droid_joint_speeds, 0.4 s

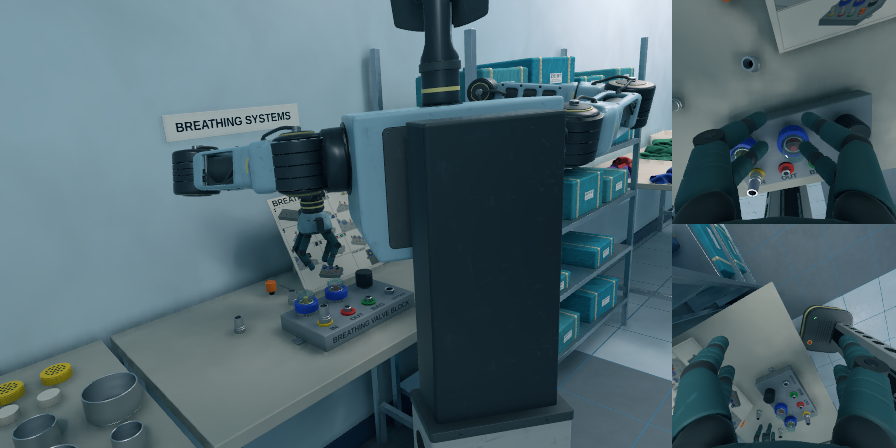R joints 102 61 -89 112 -80 99 45, 434 -241 295, 0 0 -100, -99 -13 0, 112, tips 19 -66 131, 19 66 131, -19 66 131, -19 -66 131. L joints 85 53 -99 109 -97 79 -15, 448 204 131, 0 0 -100, 31 -95 0, 35, tips 18 25 131, 19 -25 131, -19 -26 131, -19 25 131. Torso joints 783. Base. Camera -700 267 525, 96 -10 -25, -13 -99 -9

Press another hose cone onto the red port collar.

[0.00, 0.03, 0.00, 0.03, 0.00, 0.00, 0.00, 0.00, 0.000, 0.000, 0.000, 0.000, 0.000, 0.000, 0.000, 0.000, 0.000, 0.000, 0.000, 0.000, 0.01, 0.00, 0.00, 0.03, -0.01, 0.01, 0.03, 0.69, 0.000, 0.000, 0.000, 0.000, 0.000, 0.000, 0.000, 0.000, 0.000, 0.000, 0.000, 0.000, 0.000, 0.096, 0.130, -0.004]
